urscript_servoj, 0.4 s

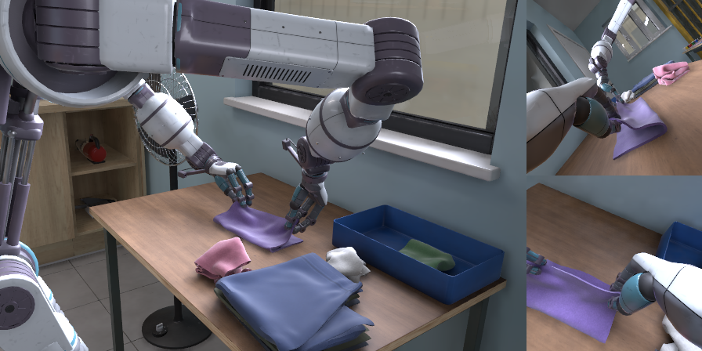R joints 100 29 -123 95 75 -38 76, 628 0 57, -44 25 -86, 90 12 -42, 0, tips 21 47 154, 31 66 155, 6 63 155. L joints 85 53 -121 80 18 56 35, 601 209 59, 13 -66 -74, -3 74 -67, 0, tips 22 -48 154, 30 -68 156, 6 -65 155. Torso joints 537. Base. Camera -205 -988 619, 56 77 -31, 81 -59 2
servoj([1.7471, 0.5072, -2.1400, 1.6617, 1.3064, -0.6589, 1.3316]) # right
rq_move(255) # right
set_thumb([0.021, 0.047, 0.154]) # right
set_index([0.031, 0.066, 0.155]) # right
set_middle([0.006, 0.063, 0.155]) # right
servoj([1.4840, 0.9271, -2.1081, 1.3971, 0.3108, 0.9701, 0.6134]) # left
rq_move(255) # left
set_thumb([0.022, -0.048, 0.154]) # left
set_index([0.030, -0.068, 0.156]) # left
set_middle([0.006, -0.065, 0.155]) # left
set_torso([0.537])
set_base([0.000, 0.000, 0.0000])

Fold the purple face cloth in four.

servoj([1.7308, 0.5034, -2.1356, 1.6355, 1.3236, -0.6459, 1.3036]) # right
set_thumb([0.023, 0.062, 0.149]) # right
set_index([0.029, 0.053, 0.151]) # right
set_middle([0.007, 0.058, 0.152]) # right
servoj([1.4738, 0.9078, -2.1055, 1.3630, 0.3085, 0.9903, 0.6158]) # left
set_thumb([0.022, -0.064, 0.149]) # left
set_index([0.029, -0.055, 0.152]) # left
set_middle([0.006, -0.060, 0.153]) # left
set_base([0.000, 0.000, 0.0001])
